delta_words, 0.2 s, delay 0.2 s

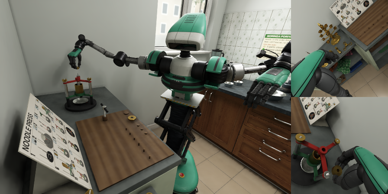R -515 253 1121, -1 100 0, -33 0 -94, 21, tips 15 29 124, 24 66 125, 6 64 125, -10 43 55, -22 42 51. L 447 217 519, 0 100 -1, 90 1 43, 96, tips 15 12 123, 21 -106 124, 4 -106 125, -13 -107 122, -28 -104 102. Base. Camera 539, 2 39 92, 100 -5 0

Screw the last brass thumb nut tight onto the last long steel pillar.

R down 13 tipaway 0 close 15t501513497i499493498m500493498r500499500l501500501 L right 0 B500500500
